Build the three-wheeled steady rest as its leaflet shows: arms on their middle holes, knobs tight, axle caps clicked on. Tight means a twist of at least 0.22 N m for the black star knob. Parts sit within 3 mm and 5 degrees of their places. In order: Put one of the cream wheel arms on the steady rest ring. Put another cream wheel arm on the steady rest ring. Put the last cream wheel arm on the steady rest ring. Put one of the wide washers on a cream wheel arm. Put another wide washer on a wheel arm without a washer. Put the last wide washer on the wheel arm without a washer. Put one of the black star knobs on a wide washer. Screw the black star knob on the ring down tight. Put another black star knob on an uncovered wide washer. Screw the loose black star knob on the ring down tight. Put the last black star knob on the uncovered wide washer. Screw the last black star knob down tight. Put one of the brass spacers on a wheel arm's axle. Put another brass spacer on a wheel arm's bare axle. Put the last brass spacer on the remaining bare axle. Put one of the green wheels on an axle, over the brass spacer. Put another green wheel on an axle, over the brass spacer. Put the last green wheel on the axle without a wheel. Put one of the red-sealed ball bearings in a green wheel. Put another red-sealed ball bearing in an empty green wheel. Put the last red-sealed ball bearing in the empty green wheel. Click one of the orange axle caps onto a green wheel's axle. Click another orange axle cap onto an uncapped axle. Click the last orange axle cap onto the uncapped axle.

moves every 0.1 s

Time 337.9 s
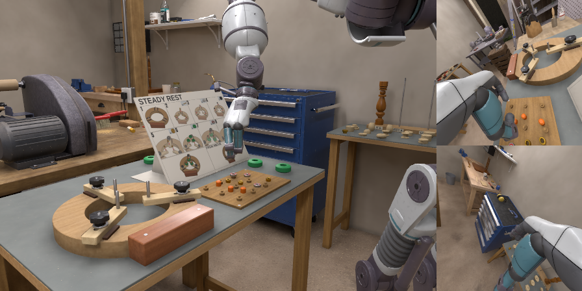C514 R633452628500600500496500600119t521486652i530630654m506630655e736448606 L509566479499600499521501598019t524470634i525415635m508446593e523420570

L524506513501489499500t500504500i500501500e502493499
L522506513500489499500t500501499i500501500e500493497
L523507515500489499500t500496499e501496499
L523509517501489499500e502498502
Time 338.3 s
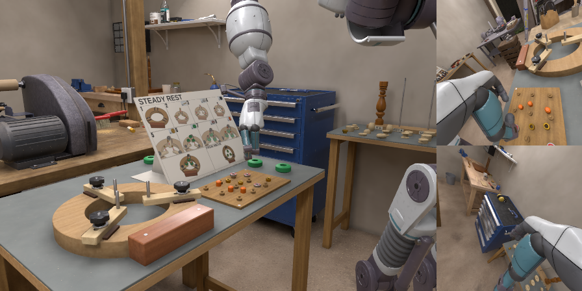C514 R633452628500600500496500600119t521486652i530630654m506630655e736448606 L521569485499600499503501600018t524470633i526417635m508446593e524417569

L522510516501489500500t500499500i500502500e499502500
L522511516500489500500t501494498i501507498m500500497e485496484
L525515520500488499500t500498500i500499500m500499500e464494459
L526521521500487499500t500497499i500502499m500500499e450502445
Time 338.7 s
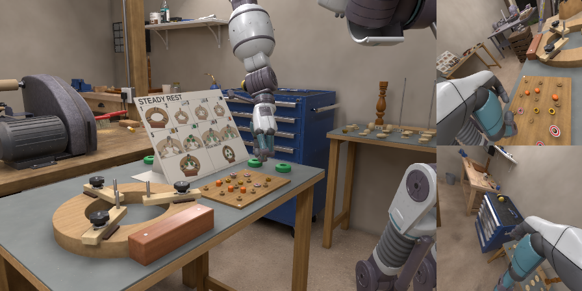C514 R633452628500600500496500600119t521486652i530630654m506630655e736448606 L531574493499600499487500599011t524465632i526422634m508446591e518416563

L520523517500490499500t500501501i500496501m500500502e457515455
L513521513501495499500i500498501e469519469
L508516509m500500501e479518479
L505511505e486513486
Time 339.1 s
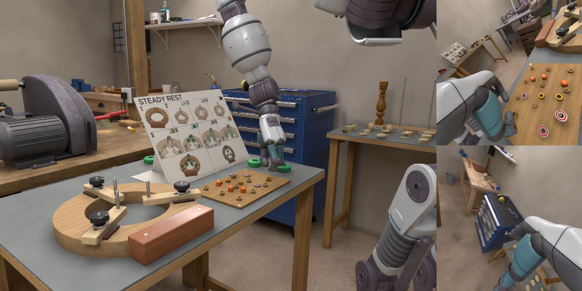C514 R632452628500600500496500600119t521486652i530630654m506630655e736448606 L538583499500600499478501598013t524466633i526418635m508446593e503423548

L501506503
L500504500
hold
L500501499
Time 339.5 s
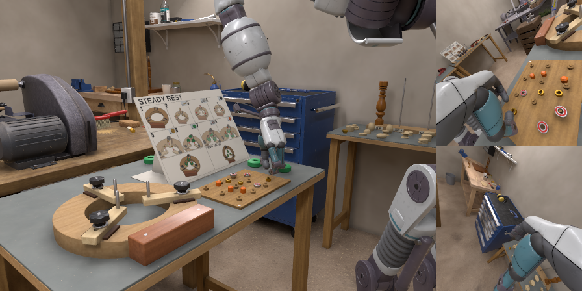C514 R633451628500600500496500600119t521486652i530630654m506630655e736448606 L538584499500600500478500598013t524466633i526418636m508446593e502425547

hold
hold
hold
hold
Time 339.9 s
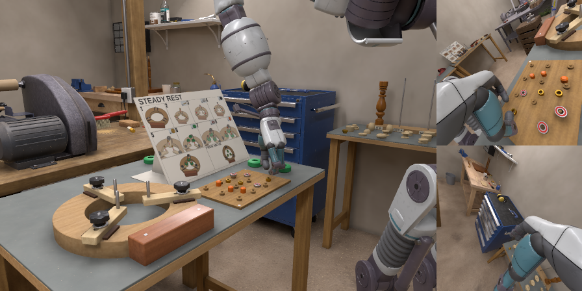C514 R633452628500600500496500600119t521486652i530630654m506630655e736448606 L538584499500600500478500598013t524466633i526418636m508446593e501426547

hold
L500504500
L500508500
L501509500
L501509501
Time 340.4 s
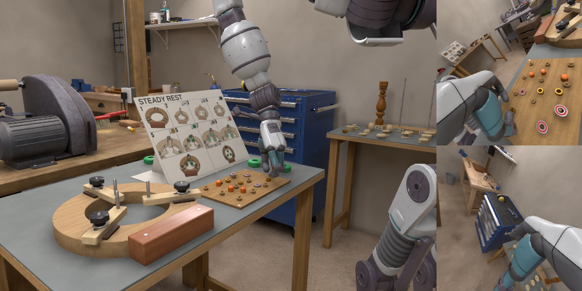C514 R633452628500600500496500600119t521486652i530630654m506630655e736448606 L538587499500600500478500598013t524466633i526418636m508446593e501429547

L500509500
L499508500
L500505500e500506502
L500503500e501503503
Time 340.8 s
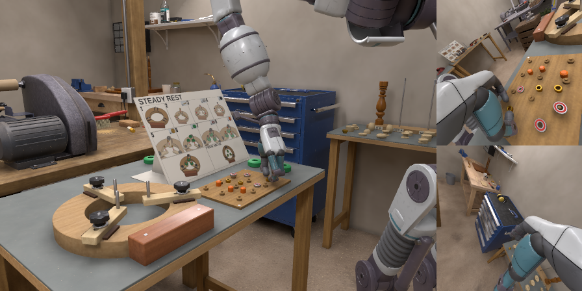C514 R633452628500600500496500600119t521486652i530630654m506630655e736448606 L538590499500600500478500598013t524466633i526418636m508446593e500432548

L500502500
hold
hold
L500500501
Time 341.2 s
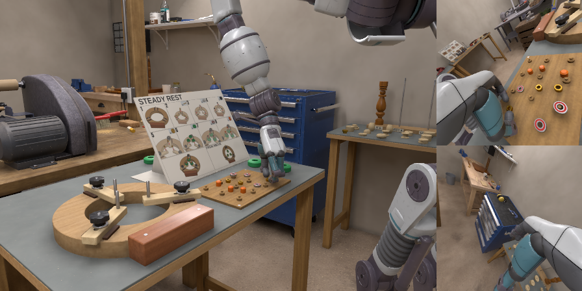C514 R633452628500600500496500600119t521486652i530630654m506630655e736448606 L538591499500600500478500598013t524466633i526418636m508446593e500433548

Lt500498500i500502500
Lt500495500i500505500
Li500505500
Li501505500
Li501505500
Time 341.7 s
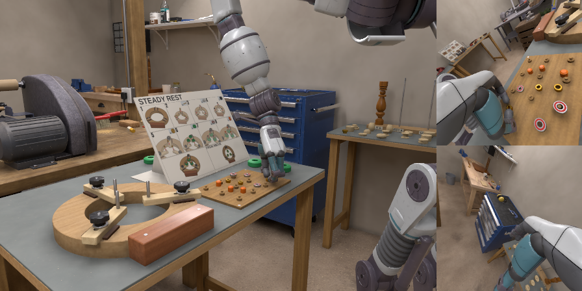C514 R633452628500600500496500600119t521486652i530630654m506630655e736448606 L538591499500600500478500598007t524461633i526423636m508446593e500433548

Lt500499500i501505500
Lt500498500i501505500
Lt499497500i500505500
Lt500496500i500505500
Lt500501500i500501500
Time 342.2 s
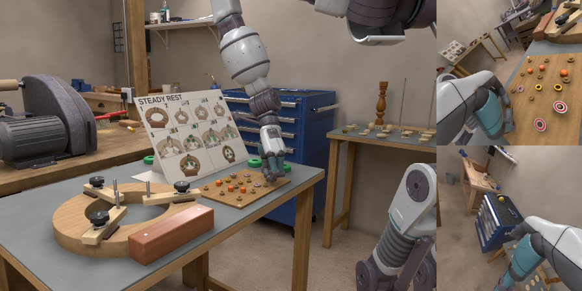C514 R633452628500600500496500600119t521486652i530630654m506630655e736448606 L538591499500600500478500598001t524459634i527429636m508446593e500433548

Lt501498499i501502498m500500498
Lt501497498i501503497m500501496
hold
Lt500495499i500504499m500500496
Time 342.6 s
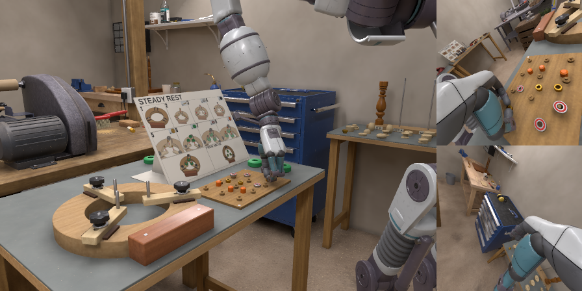C514 R633452628500600500496500600119t521486652i530630654m506630655e736448606 L538591499500600500478500598001t524459633i528430635m508446590e500433548

Lm500500496
Lm500500496
Lm500500496
hold
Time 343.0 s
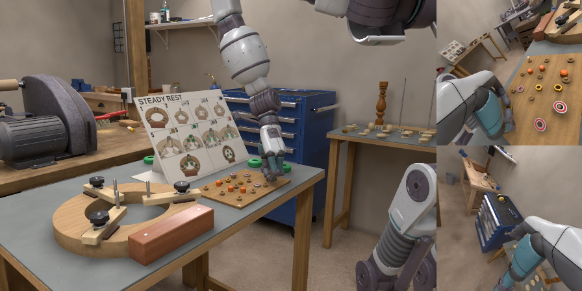C514 R633452628500600500496500600119t521486652i530630654m506630655e736448606 L538591499500600500478500598001t524459634i527430636m509446586e500433548

L500500500i501504498m500500497
L500498500m500499497
L500495500t501496498
L500491499t500497498i500503498m500499500
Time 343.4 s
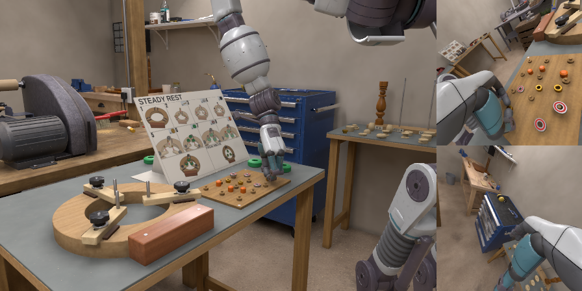C514 R632452628500600500496500600119t521486652i530630654m506630655e736448606 L538590500500600500478500598001t524459634i527430636m509445581e500431548

L500488499m500500502
L499485499m500500503
L491484494499501500500e506481498
L481485488499503500500
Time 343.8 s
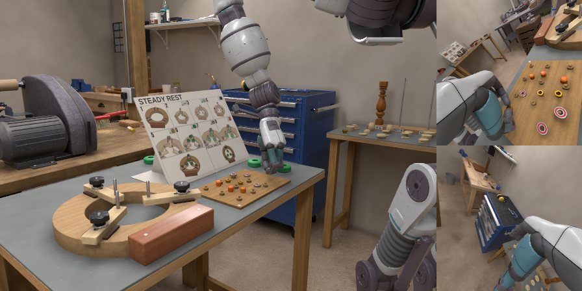C514 R633452628500600500496500600119t521486652i530630654m506630655e736448606 L537584498500600500478500598001t524459634i527430636m509445584e501425546

L472488482500506500500
L466490478500507500500e504485496
L460491473500508501500
L456490470500509501500m500500501
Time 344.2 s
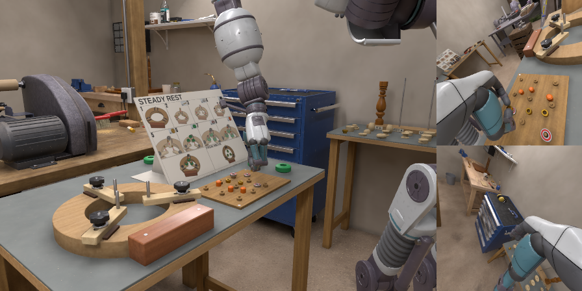C514 R633452628500600500496500600119t521486652i530630654m506630655e736448606 L523579489501600500488500599001t524459634i527430636m509445584e503418544

L455489469500509501500t501496498e503490498
L454489468499509501500m500500499e503494501
L455488468499510501500i501504498m500500498
L455488468499510501500m500500497
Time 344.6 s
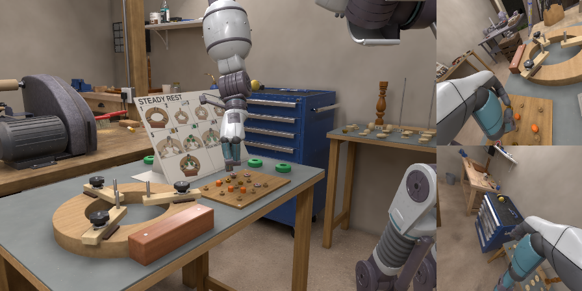C514 R633452628500600500496500600119t521486652i530630654m506630655e736448606 L504575476501600500501500600001t524459633i527430636m509445584e503415542

L456487467499509501500
L455487467500509501500m500500498
L456487467500509501500
L456488467499509501500e493501488
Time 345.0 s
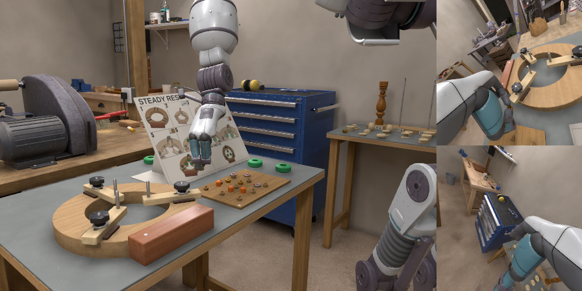C514 R633452628500600500496500600119t521486652i530630654m506630655e736448606 L488570464501600500513499599001t524459633i527430636m509445581e502414539

L456488467499508501500e493504491
L457488467500508501500e491503485
L460490470500507501500e489499476
L464494473500506501500e489500475
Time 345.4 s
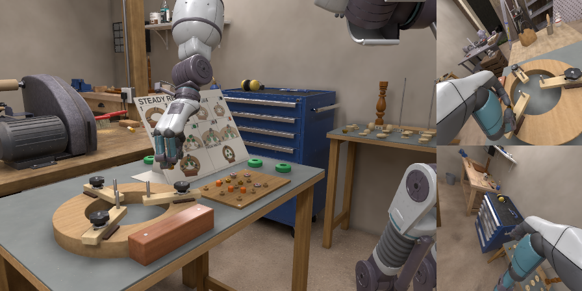C514 R633452628500600500496500600119t521486652i530630654m506630655e736448606 L467565449501600500526500597001t524459633i527430636m509445581e498416533

L470499477
L477503483499502501500
L486506490
L492508495
